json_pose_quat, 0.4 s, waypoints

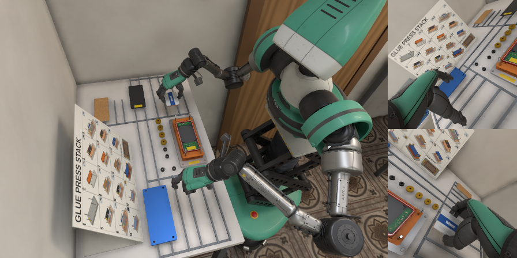R 480 -246 100, 1 -5 -100, 100 0 1, 51, tips 15 13 124, 24 79 125, 7 79 125, -10 42 56, -22 42 51. L 496 191 119, -1 0 -100, -95 32 1, 96, tips 15 9 124, 24 -102 125, 7 -102 125, -10 -40 66, -21 -39 60. Base. Camera 647 577 948, -20 -59 -78, -97 25 6
{"right": {"position": [0.480, -0.246, 0.100], "rotation": [0.020, 0.708, 0.706, -0.016], "gripper": 0.051, "thumb": [0.015, 0.013, 0.124], "index": [0.024, 0.079, 0.125], "middle": [0.007, 0.079, 0.125], "ring": [-0.010, 0.042, 0.056], "little": [-0.022, 0.042, 0.051]}, "left": {"position": [0.496, 0.191, 0.119], "rotation": [0.006, 0.584, -0.812, -0.002], "gripper": 0.096, "thumb": [0.015, 0.009, 0.124], "index": [0.024, -0.102, 0.125], "middle": [0.007, -0.102, 0.125], "ring": [-0.010, -0.040, 0.066], "little": [-0.021, -0.039, 0.060]}, "base": [0.000, 0.000, 0.000]}

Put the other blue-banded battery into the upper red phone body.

{"right": {"position": [0.455, -0.122, 0.108], "rotation": [0.017, 0.707, 0.707, -0.016], "gripper": 0.037, "thumb": [0.016, 0.026, 0.123], "index": [0.023, 0.073, 0.125], "middle": [0.006, 0.074, 0.124], "ring": [-0.011, 0.042, 0.056], "little": [-0.021, 0.041, 0.052]}, "left": {"index": [0.024, -0.101, 0.126], "middle": [0.007, -0.103, 0.125]}}
